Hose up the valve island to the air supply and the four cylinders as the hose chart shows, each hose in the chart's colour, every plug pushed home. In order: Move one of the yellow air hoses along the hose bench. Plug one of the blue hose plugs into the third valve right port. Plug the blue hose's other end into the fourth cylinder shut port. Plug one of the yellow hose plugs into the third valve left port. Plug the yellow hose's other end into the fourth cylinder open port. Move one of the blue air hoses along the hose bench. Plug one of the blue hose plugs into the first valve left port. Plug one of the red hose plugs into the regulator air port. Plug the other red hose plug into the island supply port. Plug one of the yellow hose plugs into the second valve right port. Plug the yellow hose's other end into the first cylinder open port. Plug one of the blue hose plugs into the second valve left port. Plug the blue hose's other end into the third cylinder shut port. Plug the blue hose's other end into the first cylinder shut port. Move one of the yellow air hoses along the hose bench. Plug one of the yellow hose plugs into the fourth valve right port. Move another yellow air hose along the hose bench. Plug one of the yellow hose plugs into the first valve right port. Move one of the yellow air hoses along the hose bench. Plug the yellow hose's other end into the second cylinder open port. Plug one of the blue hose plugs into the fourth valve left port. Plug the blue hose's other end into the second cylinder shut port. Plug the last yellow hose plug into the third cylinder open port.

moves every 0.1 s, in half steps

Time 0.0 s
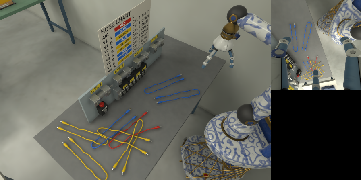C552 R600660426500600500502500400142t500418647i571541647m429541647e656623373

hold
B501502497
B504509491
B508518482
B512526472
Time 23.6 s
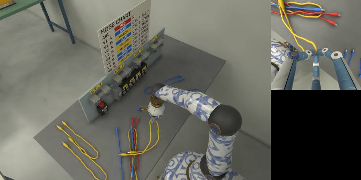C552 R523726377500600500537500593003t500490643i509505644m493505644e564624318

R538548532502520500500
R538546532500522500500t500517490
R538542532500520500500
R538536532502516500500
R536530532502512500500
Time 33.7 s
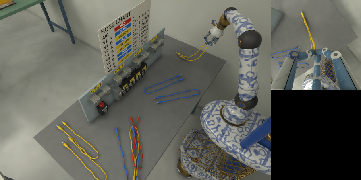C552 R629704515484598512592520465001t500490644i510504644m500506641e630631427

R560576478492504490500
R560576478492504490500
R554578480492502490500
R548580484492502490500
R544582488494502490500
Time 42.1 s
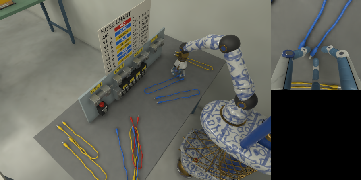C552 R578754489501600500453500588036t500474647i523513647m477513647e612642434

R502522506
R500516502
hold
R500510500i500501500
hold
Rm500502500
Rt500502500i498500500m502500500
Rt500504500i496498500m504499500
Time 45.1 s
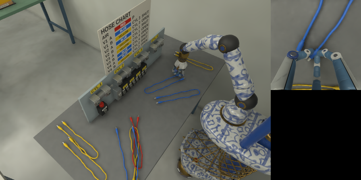C552 R578754490500600500455500589006t500485646i507507644m495507642e612642435

R500470500t500517492i484488489m511489492
R500470500
R500474500t500517491i484488488
R500486498
hold
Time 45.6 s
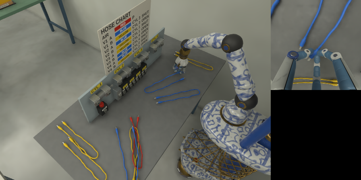C552 R578748490500600500455499589007t500484646i507507645m495507643e614639432

R500500500
hold
hold
R498496498500498500500
R494490496500494500500
R486486492500486500500
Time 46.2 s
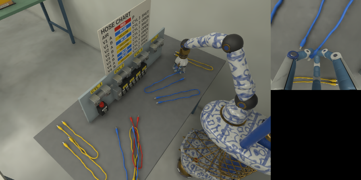C552 R577746489500600500452499587007t500484646i507507645m495507643e615639432

R478484488502476502500
R468484482502464502500
R458484478502456502500
R448486474502448502500t500519490i483487487m513489490
R444490470502440502500t500521488i481486484m516487487
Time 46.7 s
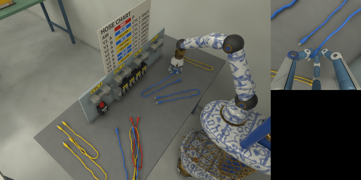C552 R566742483498600502421497561007t500485646i507507645m495507643e614638430

R442492468504438502500t500519490i483487487m513489490
R442492468504438502500t500521488i481486485m515487488
R442492466504438502500t500523486i478484482m518486485
R442492468504438502500t500524486i477484481m519485484
R442492468506438502500
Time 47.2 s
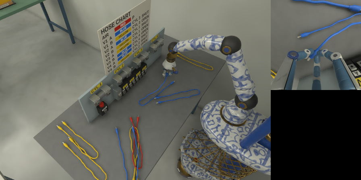C552 R550740475495600504400495506006t500485646i507507644m495507643e611639429

R442492468506440502500t500524486
R442492468506440500500i478484481
R442492470506440500500
R442494470506438500500
R442492468506438500500
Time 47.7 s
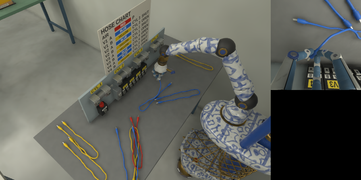C552 R534738466493600506414497449006t500485646i507507644m495507643e606643429

R442494468506440500500
R446496472506444502500
R450500480506452502500
R454506486506462500500
R462514494504472500500
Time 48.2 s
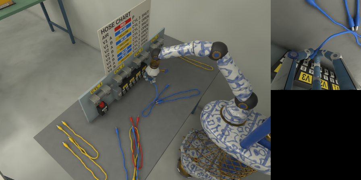C552 R520738460491599508445501416006t500485646i507507644m495507643e599649430

R470518502502482500500
R478518508t500519490i484487488m513488490
R484518508t500517490i486488489m511489491
R490514508
R494508506
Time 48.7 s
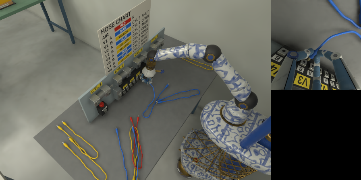C552 R515743462490599507450501414006t500485646i507507644m495507643e594655432

R498504502
hold
hold
hold
R496498512
R490496522
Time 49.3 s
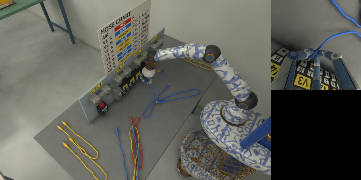C552 R514743463490599508450502414006t500485646i507507644m495507643e593656432

R488500518
R488504508
R490506504
R492506504
R494502504
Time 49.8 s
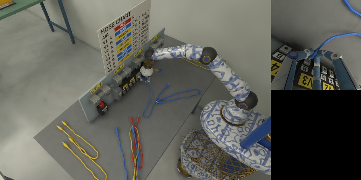C552 R511744466490599507450501414006t500485646i507507644m495507643e591660434

R496502504
R496500504
R496496502
R498494502502500502500t500519489i485487488m512488490
R498494504t500521488i482485486m515487488
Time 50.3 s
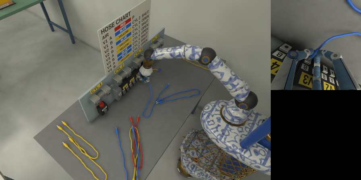C552 R510744467490599508450502414006t500485646i507507644m495507643e590661434

R496494504502500502500t500523486i480484483m517486485
R496494504502500502500t500524485i479483482m519485484
R498494504
hold
hold
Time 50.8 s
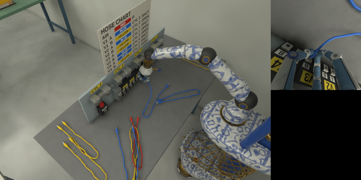C552 R510743467489599509450502414006t500485646i507507644m496507643e590661434

R498496502504500506500
R498498502508502510500
R500498500510502514500
R500498500510500516500
R498496504510500514500
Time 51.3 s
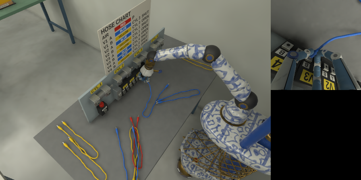C552 R510743467480597515449503414006t500485646i507507644m496507643e594655432

R494496506508502508500
R490498508504500504500
R486498512
R486498512502500502500
R486500512
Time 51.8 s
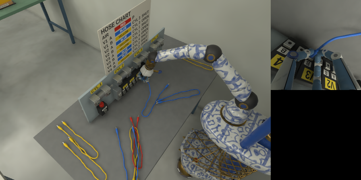C552 R508743469477596518448504415006t500486645i508508645m497508642e594655431

hold
Rt500522487i476483480
R496498504
R502498500
R502498500
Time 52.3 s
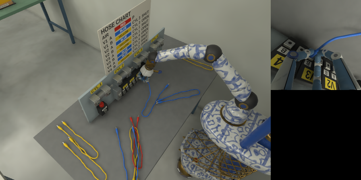C552 R508743468477595519448504415006t500486645i508508645m497508643e594654431

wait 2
Rt500512494i487491491m509491492
R500498500t500500501i499500500m501500500
Rt500499500i501500500m499500500
R502496498t500499499i501500500m499501500
R506492496t500499499i501500500m498501500
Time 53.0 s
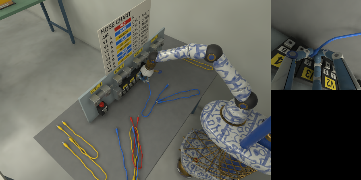C552 R509742468476595519448504415010t500483646i510509645m495509643e595653430

R512484492t500498499i502501499
R522478488498506500500t500491500i510504500m488505501
R532480484494514500500t500492501i511504501m486504502
R542482484490526500500m487503502
R550486486486540500500i505501501m492501502
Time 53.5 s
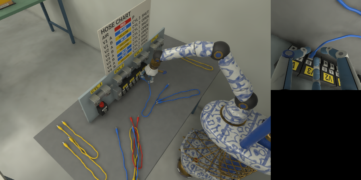C552 R517737465478596517436499423032t500475646i520513646m481513645e600646428

R556494488482556500500
R560502492478568500500
R562508498476578498500
R564512502478584496500m499500500
R562514502480584494500e504490484
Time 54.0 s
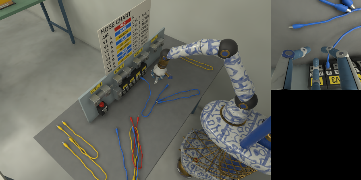C552 R534739463488599510402490484034t500475646i522513646m478513646e606640424

R562514500480584494500
R558514500484580492500
R556518502486576490500
R546524500490564492500i501500500
R536528500492550494500
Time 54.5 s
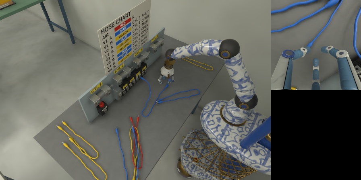C552 R549745463498600502414497552035t500475646i522513646m478513646e606639422

R524528500496534494500
R514526502498518496500
R506520500498508498500
R502514500500502500500
R500508500
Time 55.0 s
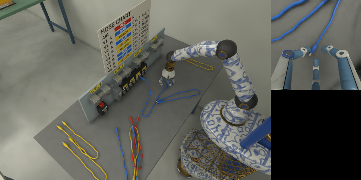C552 R552750463500600500422500562035t500475646i522513646m478513646e604641423

hold
hold
R500506498
R502514498500502500500
R502522498
R502526500
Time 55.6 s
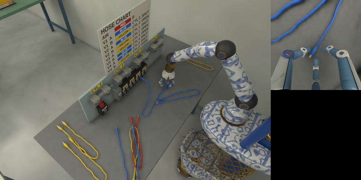C552 R552753463500600500422500563035t500475646i522513646m478513646e603642423

R500522500
R500514500
hold
Ri500501501
Rt500499501m500500501
hold
Rt500501501i498499501m501499501
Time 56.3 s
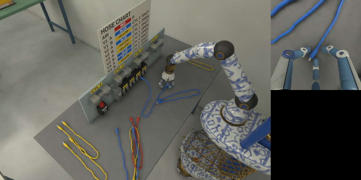C552 R552756463500600500422499563035t500475647i522513647m478513646e602643424

R500508500t500505500i496498500m504498500
Ri495498500
Rt500506500i495497500m505498500
Rt500505500i496498500m504498500
Rt500505500i496498500m504498500
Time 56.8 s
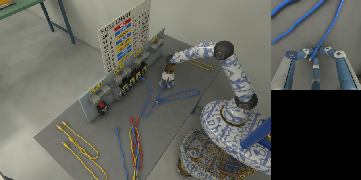C552 R552756463500600500422500563022t500482647i517510647m483510646e602643424

Rt500505500i496497500m504497500
R500510500t500501500i496498500m499500500
Rt500499500i496498500m499500500
R500512500t500501500i499499500m501499500
R500514500t500510496i489494494m512493494
R500516500t500519490i479488486m523487486
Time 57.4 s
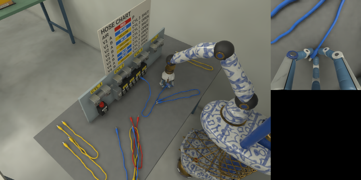C552 R552756463500600500422500563015t500484646i512508646m486509646e602643424

Rt500524486i473484479m528483480
Ri477484481m521485483
Rm518485486
R496514504
hold
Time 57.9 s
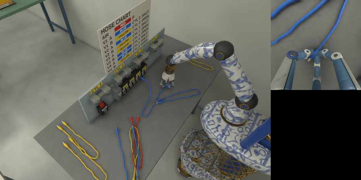C552 R552757462501600500422501563006t500485645i507507644m495507642e602643424

hold
R498512502
R498504502
R496496502
R498486502
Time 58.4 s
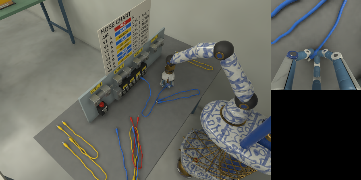C552 R552756463500600500422500563006t500485645i507507644m495507642e602643424

R500476502t500520489i481486485m514487488
R500472500t500516492i486489489m509490492
R500470500
R500470500i486489490
R500474500
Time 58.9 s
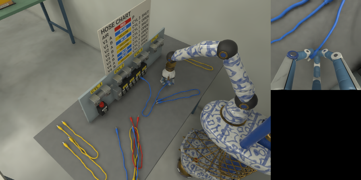C552 R552749463500600500422500563007t500485646i507507644m495507642e605640422

R500486500
hold
R500500500
hold
R500498500
R502492502500498500500
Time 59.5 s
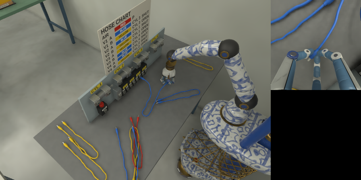C552 R552747463500600500422500563007t500485646i507507644m495507642e606639422

R502480504500496500500
R504462508500490502500
R506446514500484502500
R512426522502476500500
R514412528502470500500t500518490i485488488m511489491
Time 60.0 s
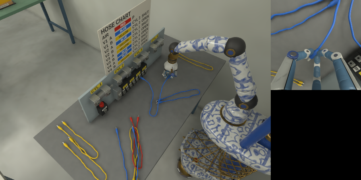C552 R554732467499600501413498550007t500485646i507507644m495507642e611635420

R516400534502466502500
R518396536502462502500t500520489i482487486m513488489
R520398538502460500500t500523487i480486484m516487487
R522402540502460500500t500524486i479485482m517486486
R528410546502460500500
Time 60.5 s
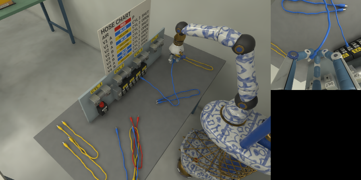C552 R559704477497600502401496516006t500486645i507507644m495508642e620631420

R538420552502460500500
R550434560504460500500
R558446566504460502500
R566456572504460502500
R570466572504460500500
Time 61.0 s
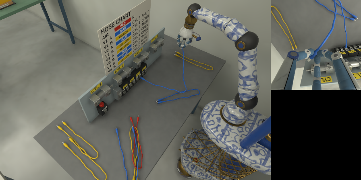C552 R575688494494600504403495477006t500486645i507507644m495508642e626631426

R556476562504460500500
R532488550504462500500
R500504532504462500500
R472518514506460500500
R442530496506460500500
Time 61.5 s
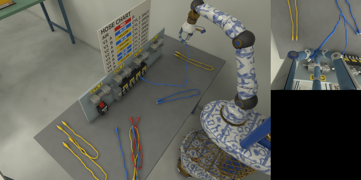C552 R576689504492600505418497442006t500486645i507507644m495508642e626635433

R418540482506460498500t500521488i482486485m514486488
R406546476506462500500t500519489i483487487m513487490
R406550476506464500500t500516491i487489490m509489493
R416548480504468500500t500519490i484487488m512488491
R426544486504474500500t500521488i482486485m514486488
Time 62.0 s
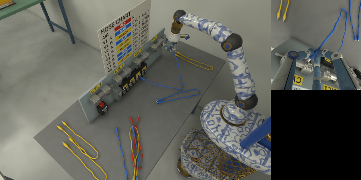C552 R552702498492599507442501418006t500486646i507507644m495508642e616641436

R442538496504482502500t500523486i479484482m517485485
R456534502502488502500
R470530508i480485483
R482522510500498502500t500518490i486488489m511488491
R490514508t500517491i488489491m509489493
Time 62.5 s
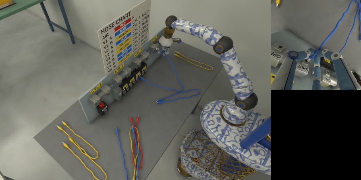C552 R543710500490599507449501414006t500486646i506507644m495508642e609648440

R494508504
R496504502t500517491
hold
hold
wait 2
R500500504502498500500
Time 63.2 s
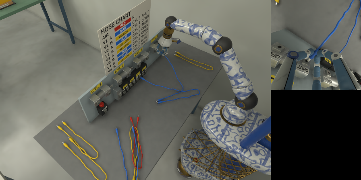C552 R542710500490599507449501414006t500485646i507507644m495508642e608649440

R498500508
R494502508500498498500
R490504506
R490508504
R492506504
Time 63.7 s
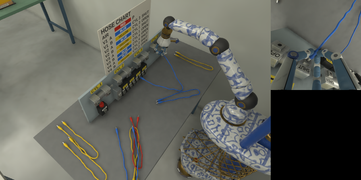C552 R540712502491599508450502413006t500485646i507507644m495508642e606652442

R494502504
R494502504
R496498504500500502500
R498496502
R498494502502500502500t500520489i485488488m512488490
